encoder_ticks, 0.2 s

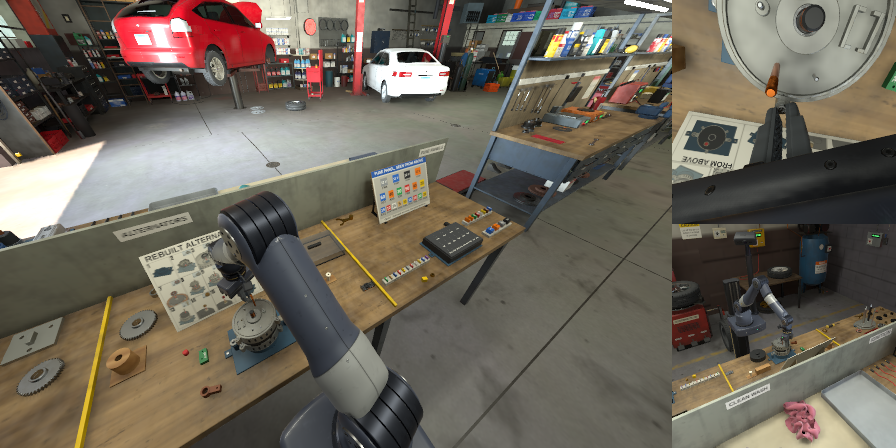R joints -18 50 76 0 54 -14, 550 158 148, 0 -1 -100, -53 85 0, 8. Torso joints 584. Base. Camera 16 111 821, 67 -39 -63, -50 -87 0
1844,2621,2910,2044,2664,1890,8,584,0,0,2048

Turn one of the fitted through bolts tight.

1847,2620,2914,2049,2658,2032,0,584,0,0,2048
